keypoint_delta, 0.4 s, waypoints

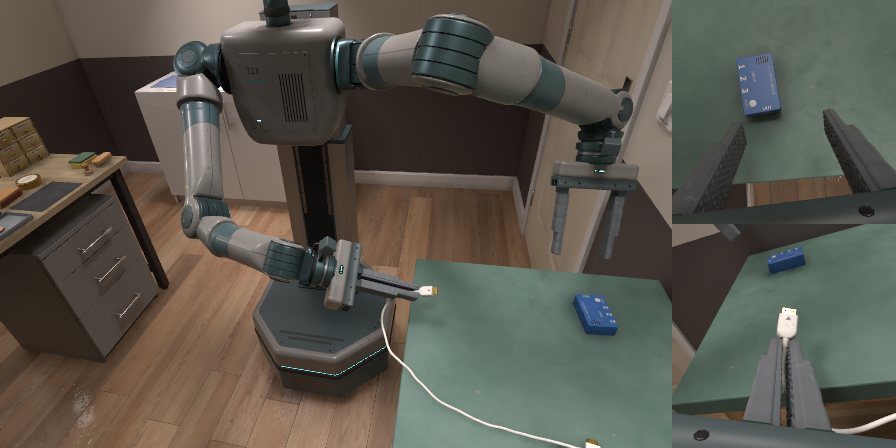R 102 590 585, 93 36 -5, -20 41 -89, 5. L 428 531 613, -12 90 -41, -98 -4 19, 76. Camera 641, -5 58 82, 100 8 0

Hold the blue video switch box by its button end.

R500500500498502495500498504 L518502508511499483512491490
